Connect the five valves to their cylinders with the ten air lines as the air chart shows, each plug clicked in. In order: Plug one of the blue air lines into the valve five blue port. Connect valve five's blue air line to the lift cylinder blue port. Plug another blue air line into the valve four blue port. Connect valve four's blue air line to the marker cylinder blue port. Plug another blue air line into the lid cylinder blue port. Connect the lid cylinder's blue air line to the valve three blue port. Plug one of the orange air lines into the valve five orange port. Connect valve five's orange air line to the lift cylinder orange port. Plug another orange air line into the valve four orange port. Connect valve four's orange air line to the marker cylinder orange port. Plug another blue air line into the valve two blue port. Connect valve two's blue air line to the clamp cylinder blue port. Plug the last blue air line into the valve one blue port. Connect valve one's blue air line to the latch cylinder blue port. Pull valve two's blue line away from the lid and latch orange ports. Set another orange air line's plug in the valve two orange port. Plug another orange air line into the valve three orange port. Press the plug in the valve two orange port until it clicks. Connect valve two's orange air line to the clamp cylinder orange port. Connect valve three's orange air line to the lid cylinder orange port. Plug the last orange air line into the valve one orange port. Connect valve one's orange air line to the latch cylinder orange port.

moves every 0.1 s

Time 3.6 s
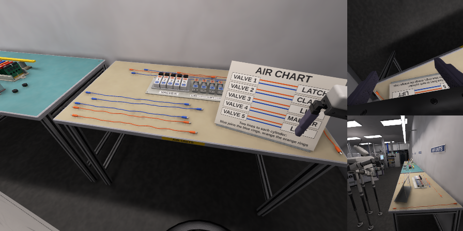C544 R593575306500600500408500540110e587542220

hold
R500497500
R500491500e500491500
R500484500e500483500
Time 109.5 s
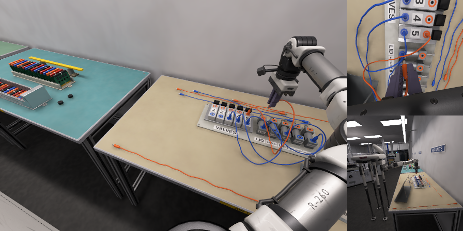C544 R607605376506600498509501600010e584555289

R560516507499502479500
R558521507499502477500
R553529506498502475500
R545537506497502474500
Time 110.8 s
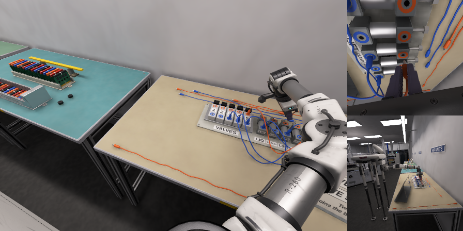C544 R636626379553584493514500599010e581564297

hold
R500504499
R500509499
R500511499
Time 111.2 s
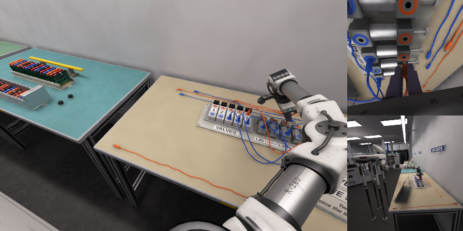C544 R636628379553584492514500599010e581565297

R500510500
R500508500
R500508500
R500509500
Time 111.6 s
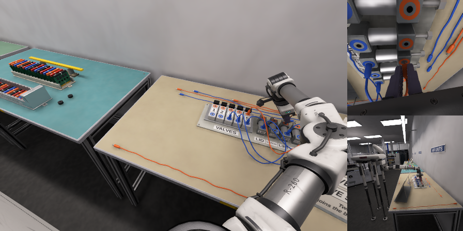C544 R636631379554584493514500599010e581567297

R500511500
R500512500
R500512500
R500512500
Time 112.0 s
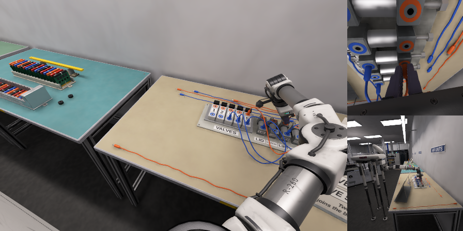C543 R636633379554584493514499599010e581568298

R500511500499500502500
hold
hold
R499502500
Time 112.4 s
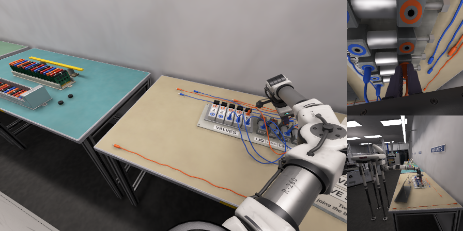C544 R636633379554584492514500599010e581568298

R499498500
R499497500
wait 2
R499498500500500500511
R499499500
hold
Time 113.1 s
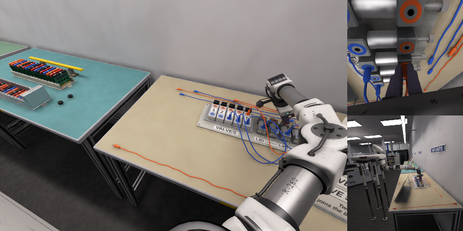C544 R636633379553585492514500599010e581568298

hold
hold
R499498500
R496488500500500501500
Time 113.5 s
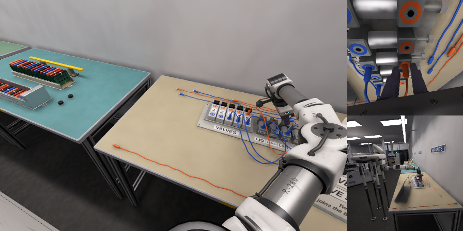C544 R635633379553585492514500599021e581568298

R491475501501501504500
R483457500501506507500
R477446499502512510500
R472446495504524512500
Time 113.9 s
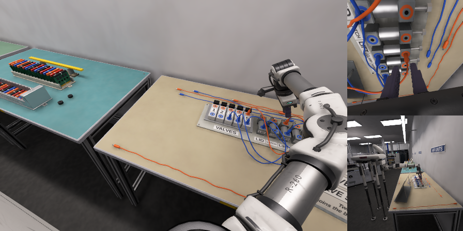C544 R629618379545589490522500598021e579560298

R470453490505535513500
R469464485506542513500
R470473482507543511500
R472483478509542510500
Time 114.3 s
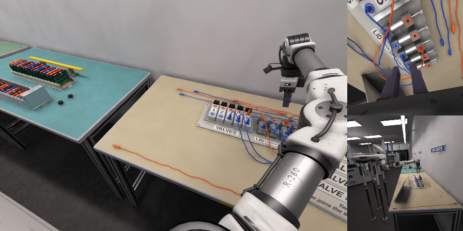C544 R617602374521596481567499574021e576554300

R473489475509541508500
R474494472510540506500
R474498471510539505500
R475503469511539504500
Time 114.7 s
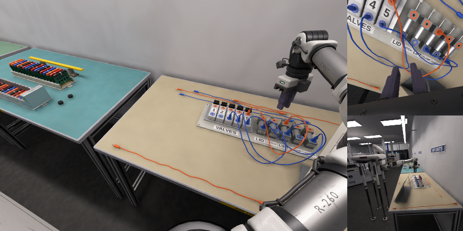C544 R608599365506599487594499534021e585550283

R475505468511538503500e518488440
R475509466511538501500e515490438
R474511465511538499500e514501439
R475514464511538498500e510504441
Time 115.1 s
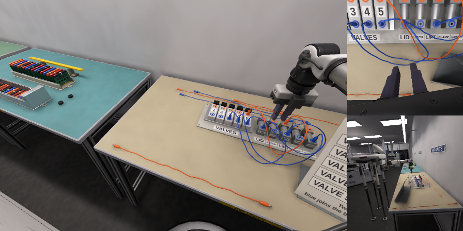C544 R597602351502600503597498476021e592547259

R476516464511537496500e507508445
R477517464510536495500e504508450
R478518464509535494500e500503458
R480520464508534493500e498502466
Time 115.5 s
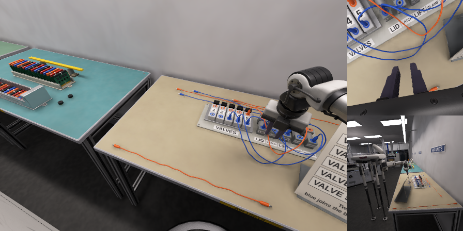C544 R589607338512598513577499437021e594549239

R480521464507533492500e499505474
R481521465506532491500e498501483
R482522466505532491500e498496492
R483523466504532490500e502507503
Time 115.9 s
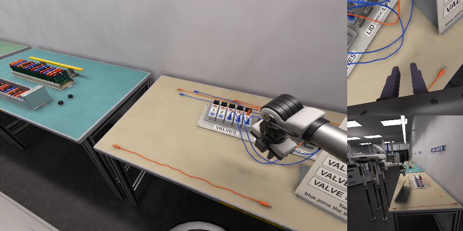C544 R581615324530594513542499409021e593549231

R484524465503533489500e505510512
R485526466501533488500e505506524
R486526466500534487500
R487528467498535486500e501497547
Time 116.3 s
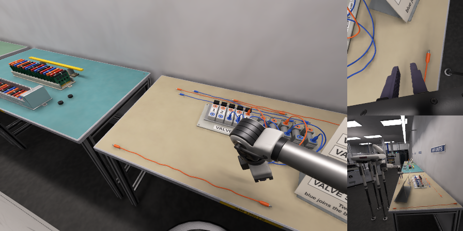C544 R574626309550587496492500400021e594552239

R490528469496533485500e501502552
R495527475496521486500e500508544
R499523483496509489500e501511531
R500514491497502494500
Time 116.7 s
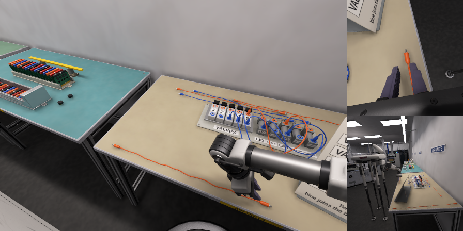C544 R572637298561575476462501407021e595554256

R500505497
hold
hold
R510503496
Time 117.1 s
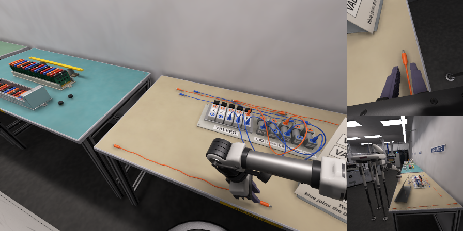C544 R572639298563574474462501408021e595555258

R520507492
R521514491
R515519493
R508517497
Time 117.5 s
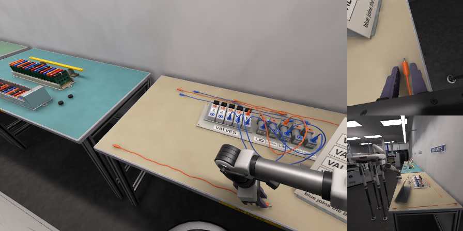C544 R578644295563574474462500408021e595556252

R504509499500501500500
R500503500
R499501500
hold
hold
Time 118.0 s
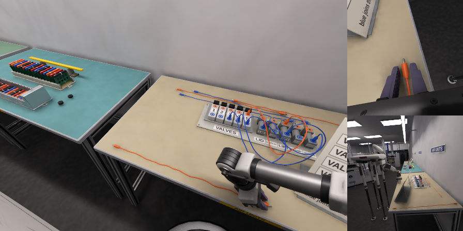C544 R580646294563573474461500408021e596558252

R499501500500500501479
hold
hold
hold
hold
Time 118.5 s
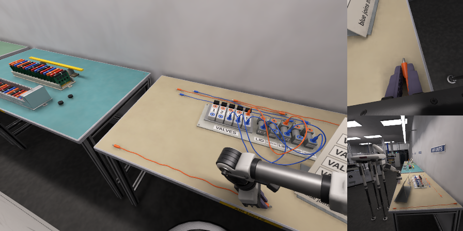C544 R579646294562574474461500408010e596558252

hold
hold
hold
hold
hold
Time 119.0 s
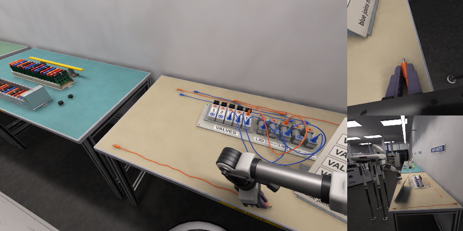C544 R579646294562574474461500408010e596558252

R500494501
R500483502
R500468508
R499456519500500499500
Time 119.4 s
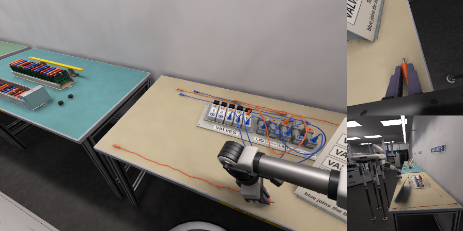C544 R579637297562574474461500408010e595553250

R499453531501494502500
R498458541502482507500
R499466545502472511500
R499472546502466512500e502504475
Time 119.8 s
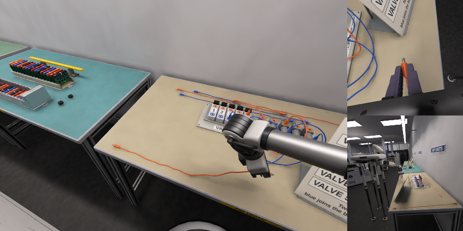C544 R579621313558581491486499401010e592544248

R500477544501464512500e507520475
R501481542500463512500e507523479
R501483541498464511500
R501485539497465511500
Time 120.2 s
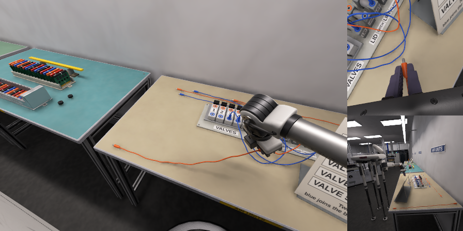C544 R579613329542590515535499406010e594550240

R501487538496465510500
R502489537494466510500
R501490537493466509500
R501490537492465508500
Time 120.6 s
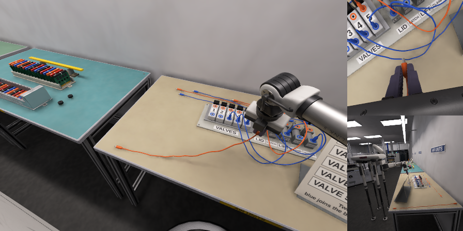C544 R579609344520596521574499433010e595555245

R502491537491464507500
R503491536490464505500
R503493535489464504500
R502494535488463503500e490499549
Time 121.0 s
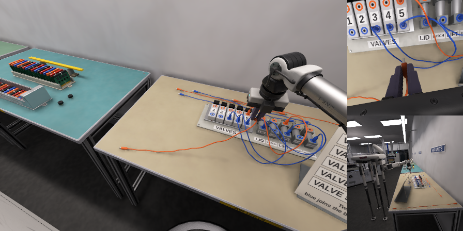C544 R580606359503599512597500477010e595558261

R502495534488463501500
R503495534488462499500
R504496533487462498500
R504497532487462496500
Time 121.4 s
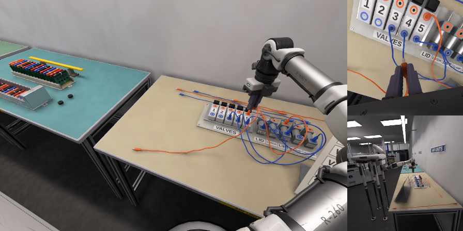C544 R581604372501600494596501529010e587557283

R504499530488462494500
R504500529489461492500
R505502528489461490500
R505503526490462488500
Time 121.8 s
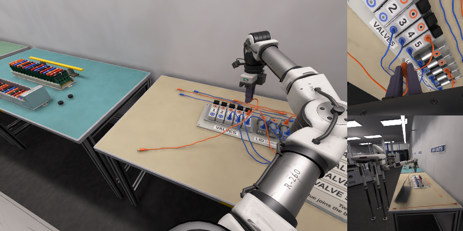C544 R583604383517597483568501574010e575556302

R505505524492462487500
R506507523494462486500
R506509521495462486500
R505511520497462485500
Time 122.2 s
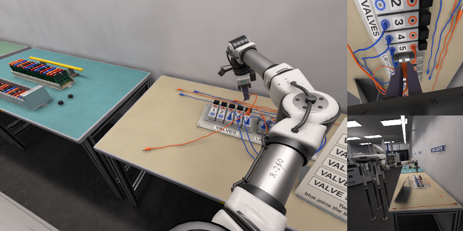C544 R585607391539591488528500596010e569556308

R505514517499462484500e511500490
R505518515501463483500e518504482
R504524512502467483500
R503530510504474482500
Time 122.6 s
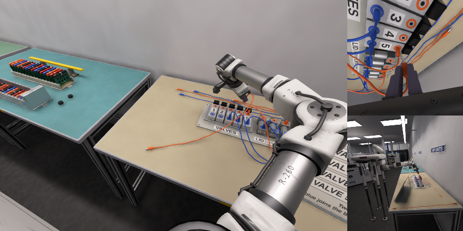C544 R587615398561578516473500596010e574557303

R502533507505483484500
R501532504504491489500
R500523501503497494500
R499511500
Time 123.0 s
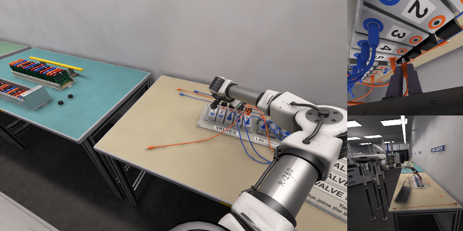C544 R587626400569567528462500593010e576560302

hold
hold
hold
R501504500
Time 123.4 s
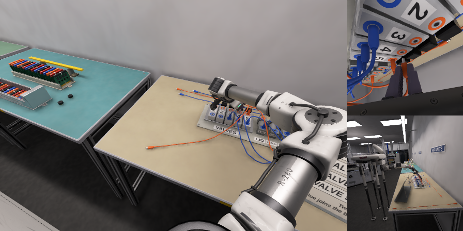C544 R587626400569567528462500593010e576561302

R501509500
R500511500
R500509500
R500509500
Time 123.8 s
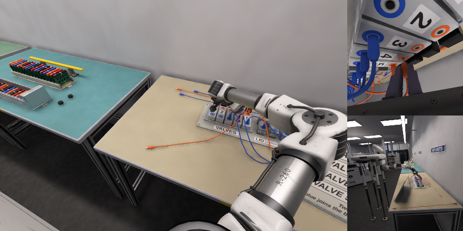C544 R587630400569567528463500593010e576562302

R500509500
R500507500
hold
hold
R500507500
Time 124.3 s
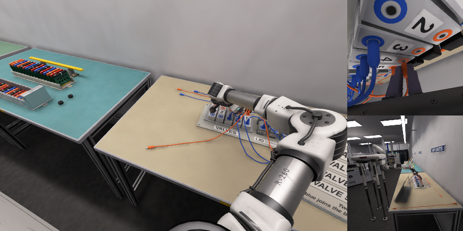C544 R587631400569566528463500593010e576564303

R500510500
R500511500
R500513500
hold
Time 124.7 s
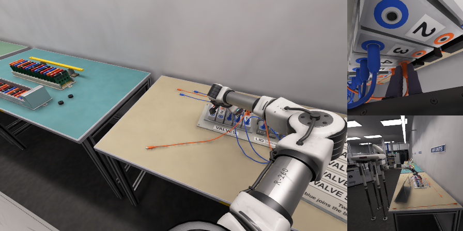C543 R587633400570566528463500593010e576564304

hold
hold
R500508500
R500503500
R500499500
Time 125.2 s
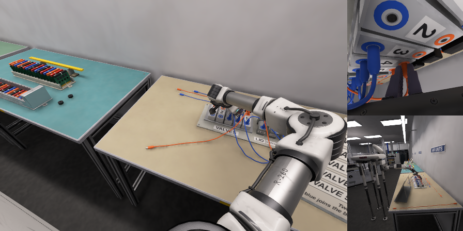C544 R587633400570566528463500593010e576564304

R500498500
hold
hold
R500498500500500500511
R500499500
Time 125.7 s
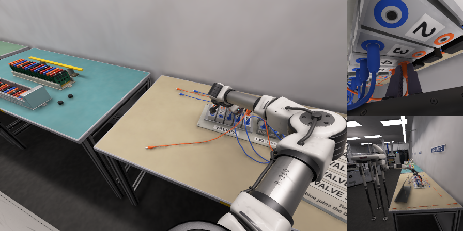C544 R587633400569567528463500593010e576564303

R500500500
hold
R500502499
hold
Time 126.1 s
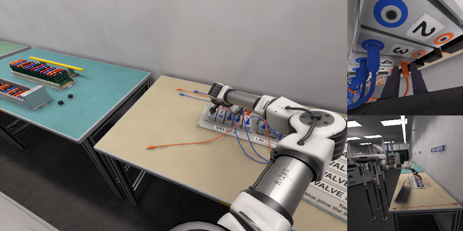C544 R587633400569567528462500593021e576564303

R499499499
R494490498498500504500
R489479495496501509500
R483467489492501518500
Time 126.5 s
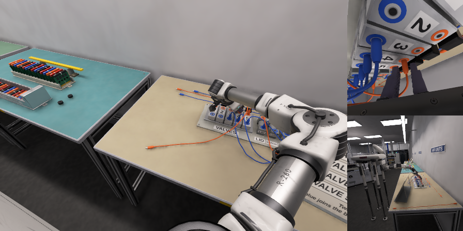C544 R585629399565571526463500593021e576562302

R476462483489500527500e508486485
R470457476486500535500e509490485
R464457471484500540500e508496487
R460457467483500542500e505500494
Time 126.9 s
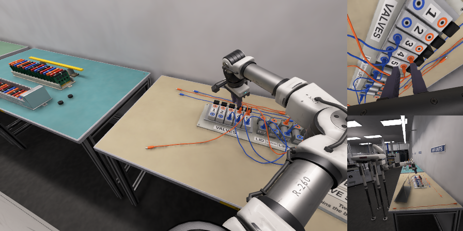C544 R574613390528595511463501593021e580557296

R456461464483500542500
R451466462483500541500
R448471462483500539500e505508495
R444478463484500537500e507512494
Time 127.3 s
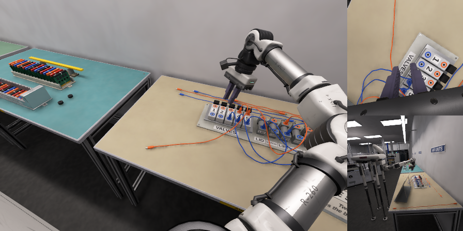C544 R555599375473596489463501593021e582560294

R442484464485500535500e510523491
R438495466487502532500e513533488
R437504470489505528500e513539487
R436515475491508522500e512540485
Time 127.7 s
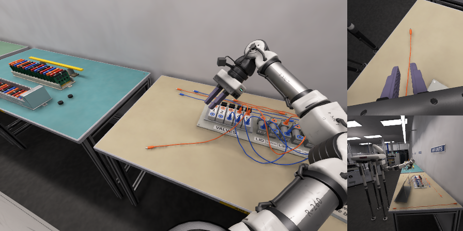C544 R531595362436573476465500594021e586570290

R438524479493509518500
R440534484496509513500e505547489
R443541489498509508500e501546492
R447548493499507504500e496536500
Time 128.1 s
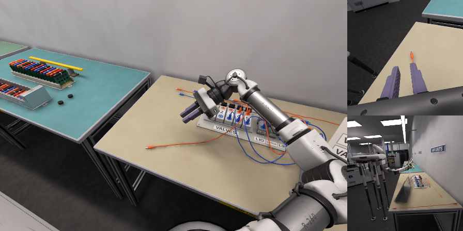C544 R507607356421558480477501597021e589587285

R452553496500504501500
R457557498501502497500
R462557499501501494500
R471548499501501493500
